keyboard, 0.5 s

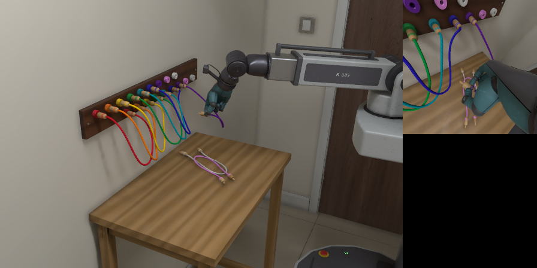R 22 563 1383, -35 88 -32, -10 30 95, 0, tips 19 36 105, 19 58 103, 7 33 70, -8 29 64, -17 31 56. Base. Camera 784, 0 42 91, 100 -1 0

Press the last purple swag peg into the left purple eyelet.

> a78 r65 w17 k2 e25 j2
